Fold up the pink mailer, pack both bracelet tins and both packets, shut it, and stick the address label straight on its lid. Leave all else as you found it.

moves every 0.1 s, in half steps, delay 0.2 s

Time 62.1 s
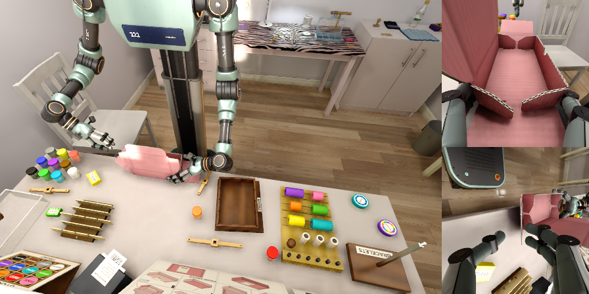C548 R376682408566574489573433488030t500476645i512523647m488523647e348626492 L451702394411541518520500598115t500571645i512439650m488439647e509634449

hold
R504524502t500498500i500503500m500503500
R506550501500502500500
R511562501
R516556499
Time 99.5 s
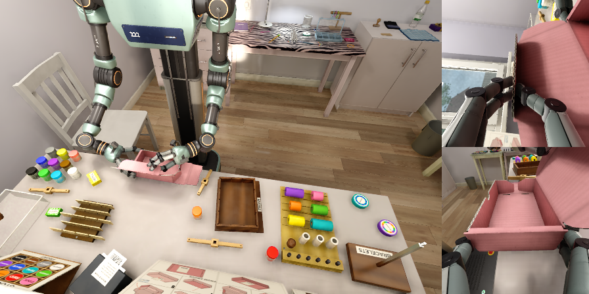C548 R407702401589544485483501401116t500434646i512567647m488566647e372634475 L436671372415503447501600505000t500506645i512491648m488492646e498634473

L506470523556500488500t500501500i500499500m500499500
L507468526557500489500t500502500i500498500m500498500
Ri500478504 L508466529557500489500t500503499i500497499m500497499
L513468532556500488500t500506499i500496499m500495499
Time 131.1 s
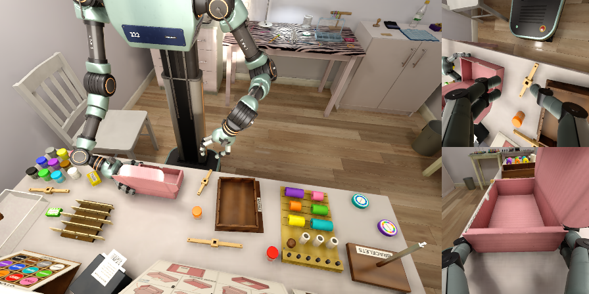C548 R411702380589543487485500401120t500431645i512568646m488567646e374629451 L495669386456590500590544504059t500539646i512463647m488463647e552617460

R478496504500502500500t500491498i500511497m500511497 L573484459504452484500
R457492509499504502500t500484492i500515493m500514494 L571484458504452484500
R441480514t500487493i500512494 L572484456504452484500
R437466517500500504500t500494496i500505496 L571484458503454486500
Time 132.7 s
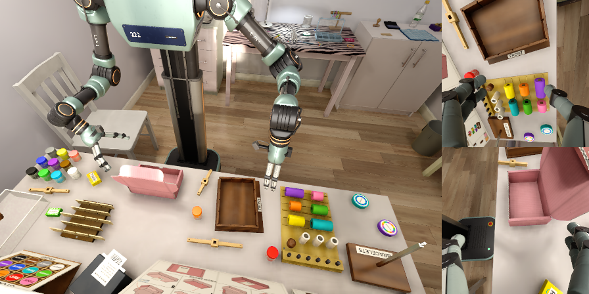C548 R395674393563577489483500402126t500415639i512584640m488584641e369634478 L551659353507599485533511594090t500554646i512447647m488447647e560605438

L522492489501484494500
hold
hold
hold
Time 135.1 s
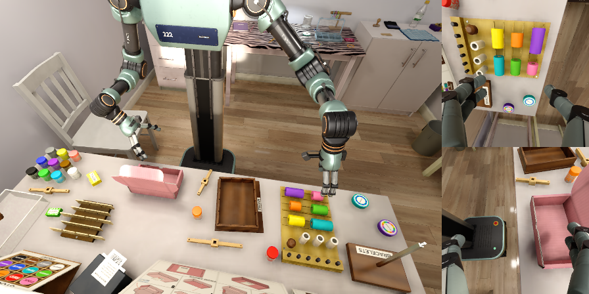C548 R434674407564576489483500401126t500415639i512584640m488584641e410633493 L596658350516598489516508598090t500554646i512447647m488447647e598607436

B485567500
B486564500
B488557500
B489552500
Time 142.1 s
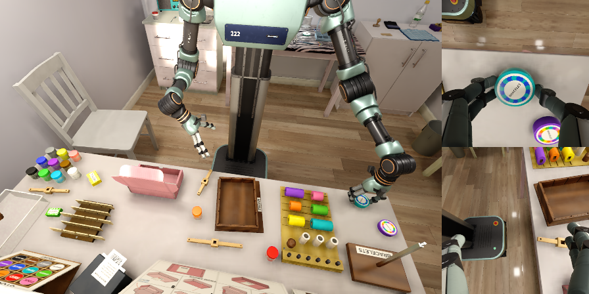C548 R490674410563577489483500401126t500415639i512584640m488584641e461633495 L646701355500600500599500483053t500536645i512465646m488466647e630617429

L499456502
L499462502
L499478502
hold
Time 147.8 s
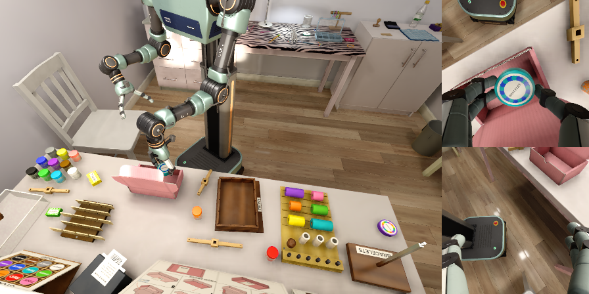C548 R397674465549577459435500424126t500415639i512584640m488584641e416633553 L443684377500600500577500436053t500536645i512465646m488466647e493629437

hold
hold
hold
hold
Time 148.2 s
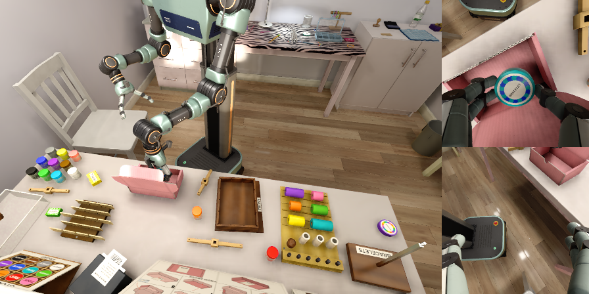C548 R397674465549577459435500424126t500415639i512584640m488584641e416633553 L441686375500600500578500437053t500536645i512465646m488466647e493629436

hold
L503498499
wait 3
L502518501
L503536499
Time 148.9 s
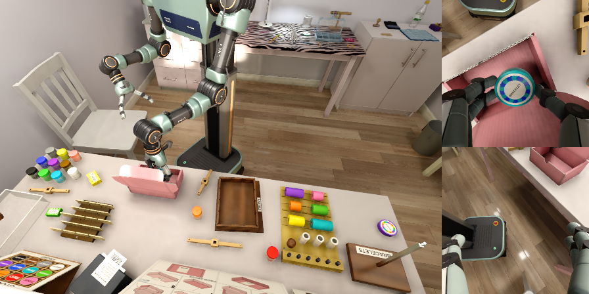C548 R397674465549577459435500424126t500415639i512584640m488584641e416633553 L441686375499600500578500437053t500536645i512465646m488466647e493629436

L503548499500502500500
L502546496
L501540498
L501530498
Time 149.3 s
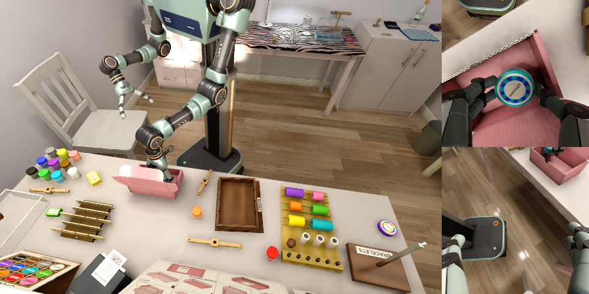C548 R397674465549577459435500424126t500415639i512584640m488584641e416633553 L441695374500600500577500436053t500536645i512465646m488466647e493628435

L502524501
L502520501
L502518501
L502516501
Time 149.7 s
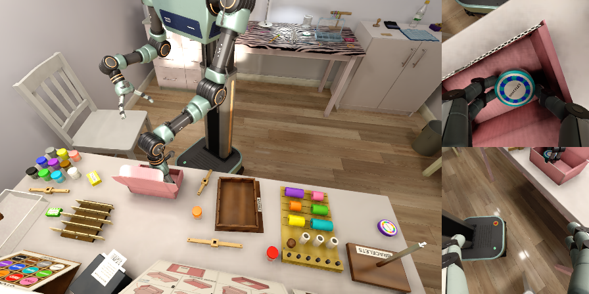C548 R397674465549577459435500424126t500415639i512584640m488584641e416633553 L441701374500600500577500436053t500536645i512465646m488466647e492628434

L502510501
hold
hold
Lt500490499i500508499m500508499
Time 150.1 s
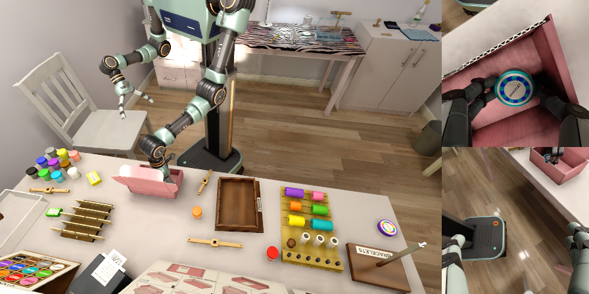C548 R397674465549577459435500424126t500415639i512584640m488584641e416633553 L441703374500600500577500436054t500536646i512465646m488466647e492628433

Lt500496500i500503500m500503500
Lt500501500i500499500m500499500
Lt500502500i500498500m500498500
Lt500503500i500497500m500497500
Lt500504500i500496500m500496500
hold
Lm500497500
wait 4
L499494502
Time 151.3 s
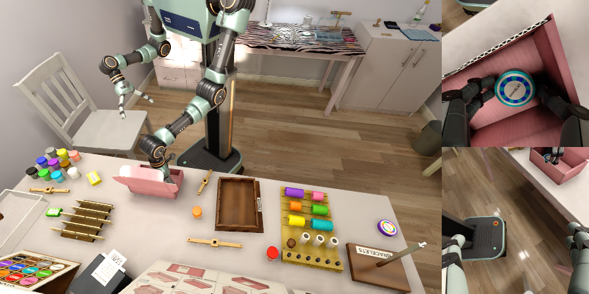C548 R397674465549577459435500424126t500415639i512584640m488584641e416633553 L441703374500600500577500436064t500541646i512460647m488460647e492628434

L499478502
L502460501
L504440502
L502428501
L502432501
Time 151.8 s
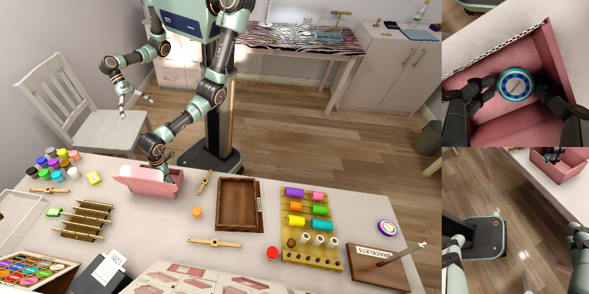C548 R397674465549577459435500424126t500415639i512584640m488584641e416633553 L441699374499600500577500436064t500541646i512460647m488460647e492628434

L502444501
L502464501
hold
hold
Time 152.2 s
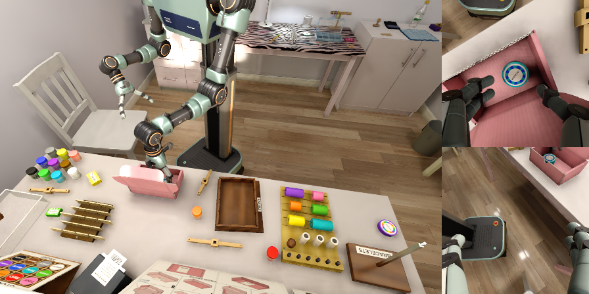C548 R397674465549577459435500424126t500415639i512584640m488584641e416633553 L441685374499600500577500436065t500541646i512460647m488460647e493628435

hold
L530494498500488500500t500508500i500492500m500492500
L565490493500474500500t500514500i500486500m500486500
L599490488500458500500
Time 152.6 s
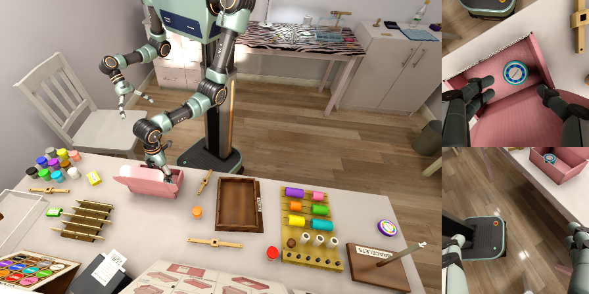C548 R397674465549577459435500424126t500415639i512584640m488584641e416633553 L443684374500600500579500438068t500543646i512458647m488458647e494629435

L618492485500450500500
L632494481500444500500
L633496479500444500500
L634498477500442500500
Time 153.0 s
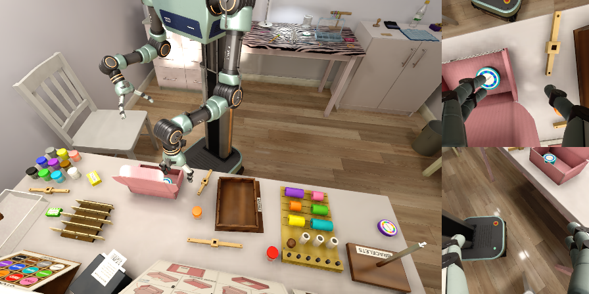C548 R397674465549577459435500424126t500415639i512584640m488584641e416633553 L466683371500600500595500468091t500555646i512447647m488446647e516631433

L634500477500442500500
L628498474502444501500
L626498466502446501500
L604498444500452500500
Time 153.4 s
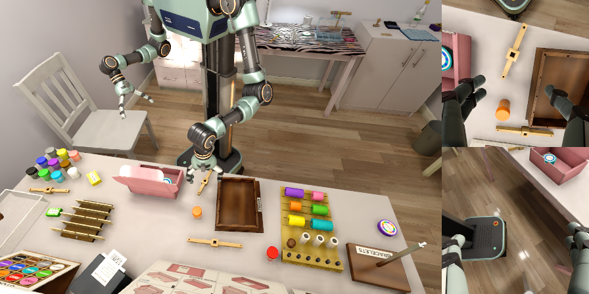C548 R397674465549577459435500424126t500415639i512584640m488584641e416633553 L493683365500600500600500509092t500555646i512446647m488446647e544622427

L584498422500458500500
L559498404500468500500
L540498401498476499500
L524498420498484499500
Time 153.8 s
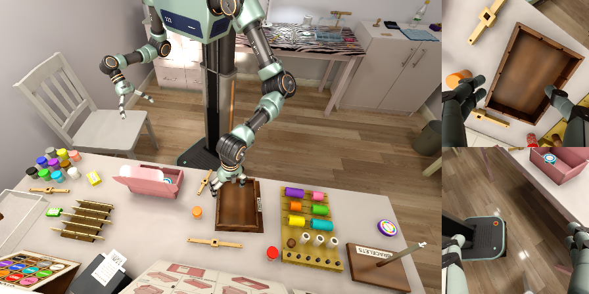C548 R398674465549577459435500424126t500415639i512584640m488584641e416633553 L512683350499600500592501538092t500555646i512446647m488446647e552612417

L517496441498488499500
L509496469
hold
hold
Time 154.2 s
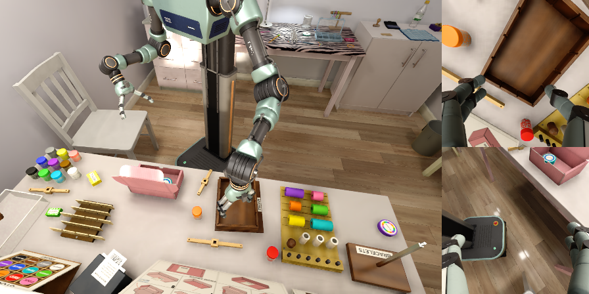C548 R398674465549577459435500424126t500415639i512584640m488584641e416633553 L515683337499600500588500547092t500555646i512446647m488446647e544611410

hold
hold
hold
L498498504
hold
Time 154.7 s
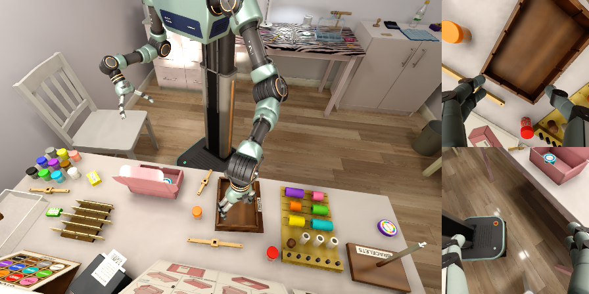C548 R398674465549577459435500424126t500415639i512584640m488584641e416633553 L515683337500600500589500546092t500555646i512446647m488446647e544611410

hold
hold
B501502502
B502510509
B505521520
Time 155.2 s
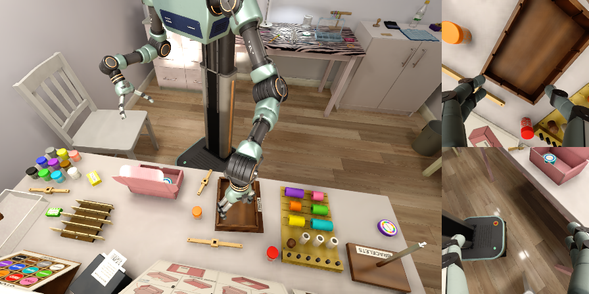C548 R398674465549577459436500424126t500415639i512584640m488584641e416633553 L516683337500600500589500546092t500555646i512446647m488446647e544611410

B508533531
L507506495502500501500 B510543540
B511553548
B512559554
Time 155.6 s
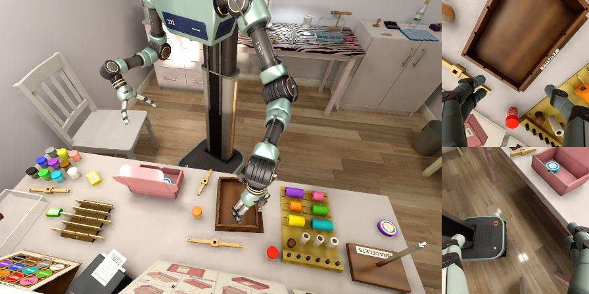C548 R409674449553576463442500419126t500415639i512584640m488584641e421633538 L536682331500600499585500553092t500555646i512446647m488446647e559611406

B513563559
B514567564
B513568564
B513566562
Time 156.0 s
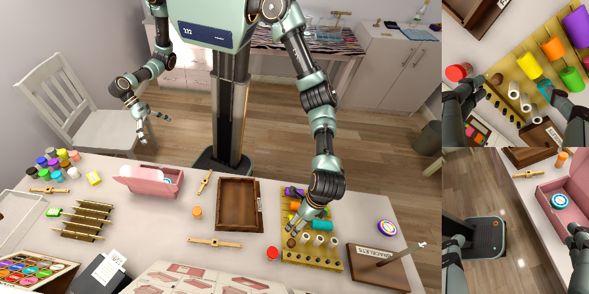C548 R437674417558577472456500410126t500415639i512584640m488584641e434633507 L583682322500600500574500567092t500555646i512446647m488446647e593611400

B513563559
B512559555
B511553549
B509543541
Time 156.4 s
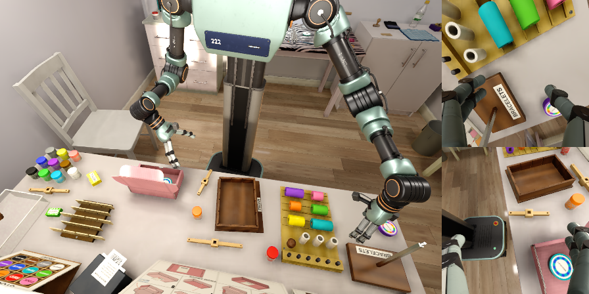C548 R472674391562577483472500404126t500415639i512584640m488584641e453633479 L632683322500600500562500579092t500555646i512446647m488446647e628611401

B507531530
B505521521
B503510510
hold
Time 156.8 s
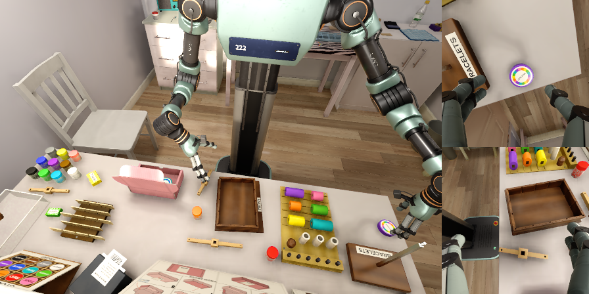C548 R494674379563577489482500402126t500415639i512584640m488584641e465633465 L659683326499600500554500584092t500555646i512446647m488446647e647611404

hold
hold
hold
hold
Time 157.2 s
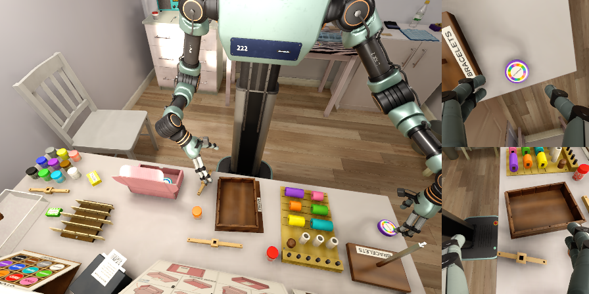C548 R493674379563577489482500402126t500415639i512584640m488584641e465633464 L659682326500600500554500584092t500555646i512446647m488446647e648611404

hold
hold
hold
L496496507
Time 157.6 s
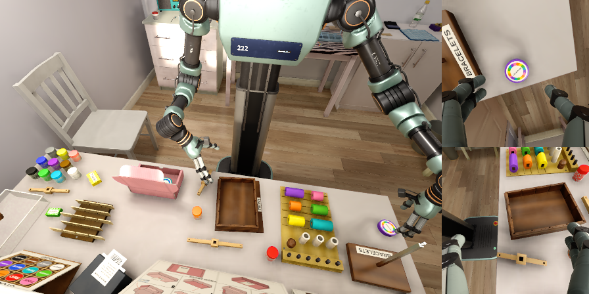C548 R494674379563577489482500402126t500415639i512584640m488584641e466633464 L660683326500600500554500584092t500555646i512446647m488446647e648611404

L497494510
L500496509
L500496504
L498498504500498500500
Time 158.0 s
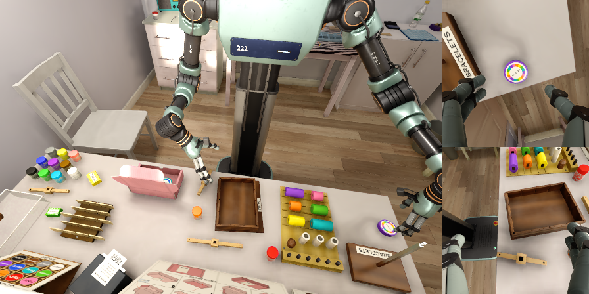C548 R494674379563577489482500402126t500415639i512584640m488584641e466633464 L659682327500600500554500584092t500555646i512446647m488446647e649611405

hold
hold
L499518502t500494500i500504500m500504500
L499540502t500493500i500505500m500510500
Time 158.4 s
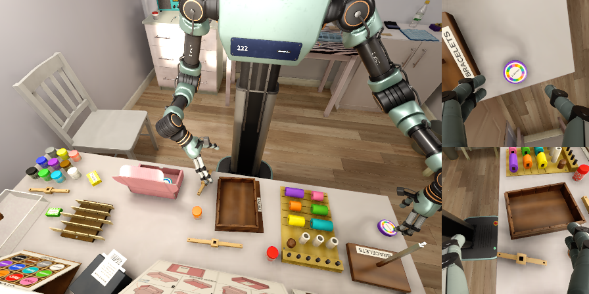C548 R494674379563577489482500402126t500415639i512584640m488584641e466633464 L659682327500600500553500585092t500555646i512446647m488446647e649611405

L498554504i500505500m500505500
L499552502t500498500i500505500m500505500
L501548503i500505500m500503500
L499538502t500499500i500504500
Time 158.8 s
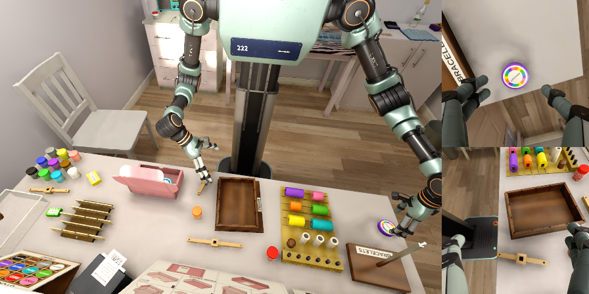C548 R494674379563577489482500402126t500415639i512584640m488584641e466633464 L660693328500600500553500585080t500549646i512452647m488453647e644614403

L499530502t500497500i500503500
L499526502t500499500i500501500m500500499
L499524502t500497500i500503500m500503500
L499524502i500501500m500501500
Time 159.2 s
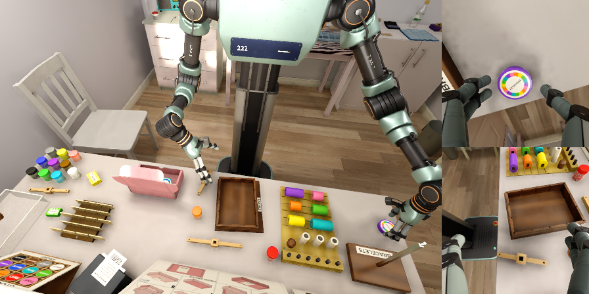C548 R494674379563577489482500402126t500415639i512584640m488584641e466633464 L660700328500600500553500585075t500547646i512455647m488455647e640615400

L499514502t500496500i500504500m500504500
Lt500499500i500499500m500499500
Li500499500
hold
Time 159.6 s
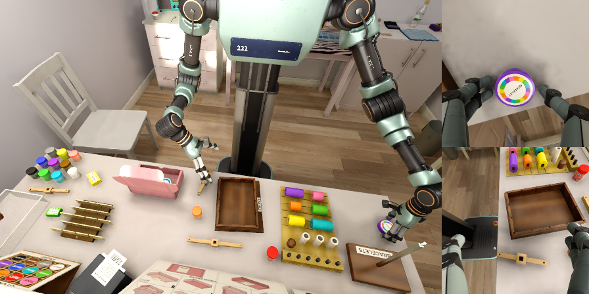C548 R494674379563577489482500402126t500415639i512584640m488584641e466633464 L660704327500600500553500585070t500544646i512458647m488458646e639615399

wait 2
Lt500495500i500505500m500505500
hold
Lt500495500i500505500m500505500
Lt500495500i500505500m500505500
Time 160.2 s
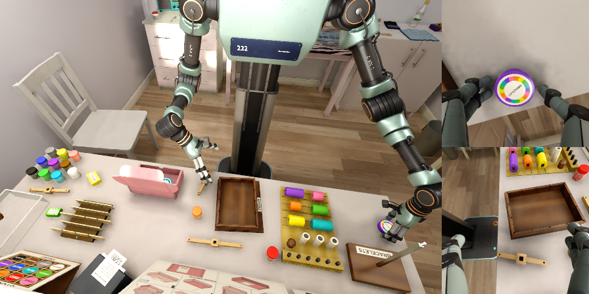C548 R494674379563577489482500402126t500415639i512584640m488584641e466633464 L660704328500600500553500585067t500543646i512458647m488458647e639615399

Lt500495500i500505500m500505500
Lt500495500i500505500m500505500
Lt500495500i500505500m500505500
Lt500497500i500502500m500502500
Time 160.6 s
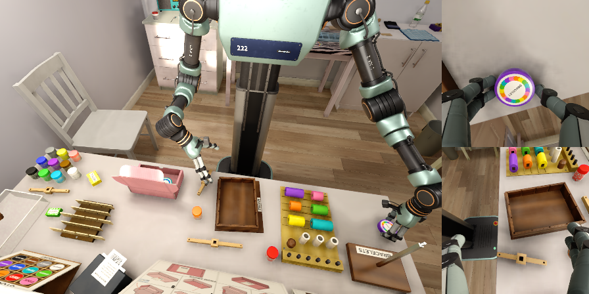C548 R494674379563577489482500402126t500415639i512584640m488584641e466633464 L660704328500600500553500585056t500537646i512464647m488464647e639615399

Lt500492498i500505499m500505499
Lt500487497i500509498m500509498
Lt500486497i500510498m500510498
Lt500486497i500511498m500511498
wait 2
L499488502
L499472502
L499458502
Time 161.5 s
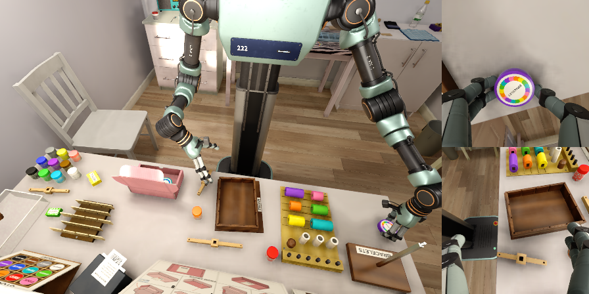C548 R494674379563577489482500402126t500415639i512584640m488584641e466633464 L660704328500600500553500585053t500535645i512465646m488465646e639615399

L499452502
L498456504
L499460502
L498472504
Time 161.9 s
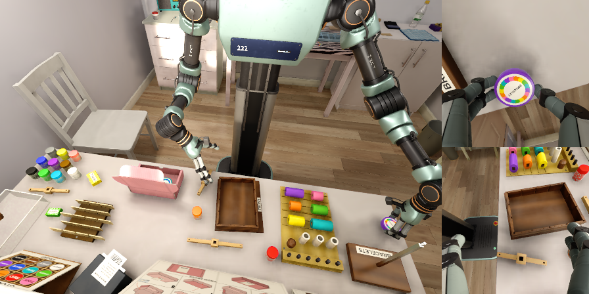C548 R494674379563577489482500402126t500415639i512584640m488584641e466633464 L660695328500600500553500585053t500535645i512465646m488465646e643614403

hold
L499494502
hold
hold
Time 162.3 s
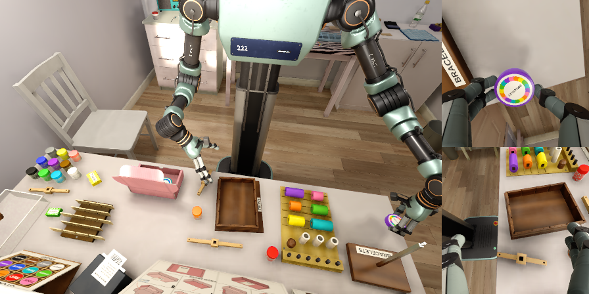C548 R494674379563577489482500402126t500415639i512584640m488584641e466633464 L660691328500600500553500585053t500535645i512465646m488465646e645613404

L480484508
L457468514500498500500
L431456520
L412456526500496500500
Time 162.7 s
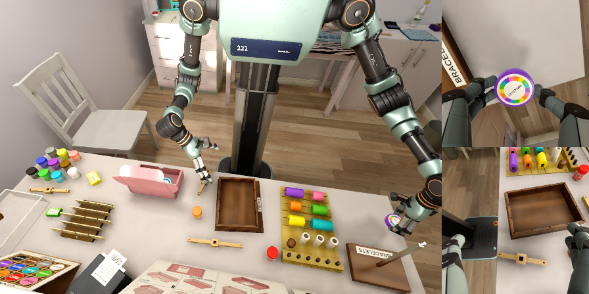C548 R494674378563577489482500402126t500415639i512584640m488584641e466633464 L657689328500600500553500585053t500535645i512465646m488465646e646614406

L396468531500494500500
L388484534500494500500
L386494533500494500500
L384496532499494502500
